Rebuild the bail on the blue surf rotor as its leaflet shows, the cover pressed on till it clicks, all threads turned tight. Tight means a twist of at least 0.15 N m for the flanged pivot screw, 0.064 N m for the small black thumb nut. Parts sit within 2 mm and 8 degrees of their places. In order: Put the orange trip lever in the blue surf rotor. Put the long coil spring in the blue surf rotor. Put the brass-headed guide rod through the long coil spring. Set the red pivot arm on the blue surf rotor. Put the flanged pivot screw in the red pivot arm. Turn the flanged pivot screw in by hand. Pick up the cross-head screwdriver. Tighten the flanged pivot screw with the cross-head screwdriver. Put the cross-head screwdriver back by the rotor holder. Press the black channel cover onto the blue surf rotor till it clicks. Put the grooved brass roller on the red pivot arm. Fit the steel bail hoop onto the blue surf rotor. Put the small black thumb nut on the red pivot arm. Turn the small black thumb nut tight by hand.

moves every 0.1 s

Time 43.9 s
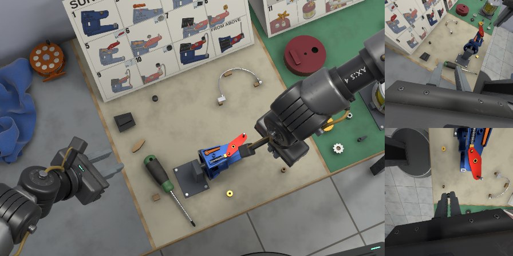C572 R539806337500600501434499575008e587703357 L455793328552571547567501425030e398724238

R450479508500486500500
R450494508500485500500
R463509506500488500500
R478517503500492501500
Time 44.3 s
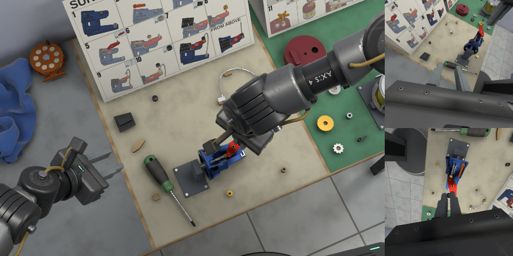C572 R520801340501600500421500562008e573701351 L455793328552571547567500425030e398724238

R492516502
R499510501
R501504501
hold
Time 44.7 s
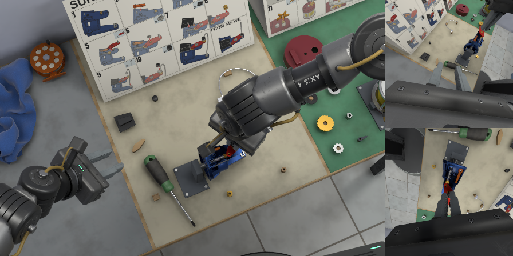C572 R518806340500600500420499559008e571705351 L455793328552571547567501425030e398724238

hold
hold
hold
hold
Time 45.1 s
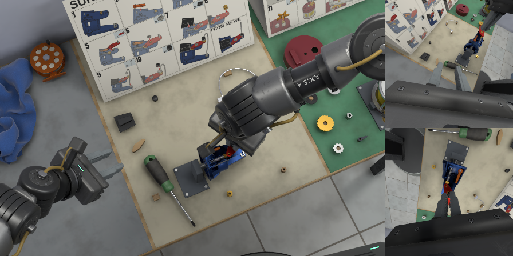C572 R518806340500600501420500560008e571705351 L455793328552571547567500425030e398724238

R500501499
R500503499
R500504499
R500503500
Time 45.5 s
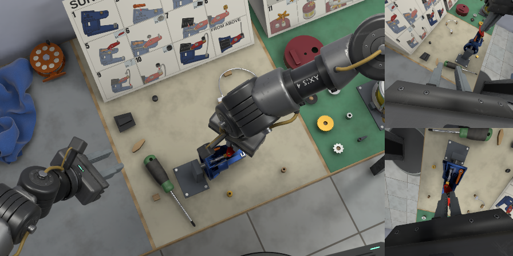C572 R518807340500600501420500560008e571706351 L455793328552571547567500425030e398724238

R500502500
hold
R500502500
R500502500
